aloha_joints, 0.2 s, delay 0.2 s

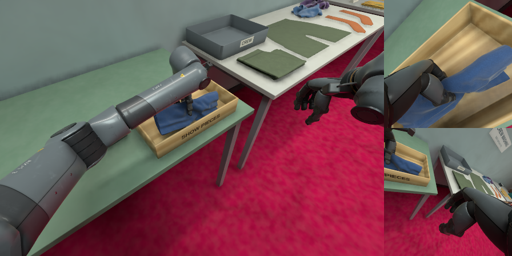R joints -9 93 14 137 69 -66 50, 490 -316 191, 0 1 -100, 100 0 0, 40, tips 17 18 124, 26 75 125, 6 75 124, -15 75 121. L joints 62 20 -50 73 45 -99 91, 648 23 51, -30 -24 -92, -72 -57 39, 10, tips 16 -25 124, 24 -53 126, 6 -50 126, -13 -49 122. Torso joints 584. Base. Head 0 49. Camera 129 0 536, 66 0 -75, 0 -100 0
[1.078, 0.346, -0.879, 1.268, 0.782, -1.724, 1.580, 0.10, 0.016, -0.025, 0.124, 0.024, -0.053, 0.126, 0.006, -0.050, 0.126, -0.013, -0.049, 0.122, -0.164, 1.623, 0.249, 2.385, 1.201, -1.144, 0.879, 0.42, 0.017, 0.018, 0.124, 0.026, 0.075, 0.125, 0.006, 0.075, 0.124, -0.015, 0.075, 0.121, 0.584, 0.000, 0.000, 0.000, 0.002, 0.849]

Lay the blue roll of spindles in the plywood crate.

[1.091, 0.336, -0.855, 1.197, 0.825, -1.704, 1.531, 0.00, 0.018, -0.044, 0.120, 0.023, -0.042, 0.121, 0.006, -0.044, 0.123, -0.013, -0.047, 0.121, -0.164, 1.623, 0.250, 2.386, 1.201, -1.145, 0.879, 0.41, 0.017, 0.018, 0.124, 0.026, 0.075, 0.125, 0.006, 0.075, 0.124, -0.015, 0.075, 0.121, 0.584, 0.000, 0.000, 0.000, 0.003, 0.848]
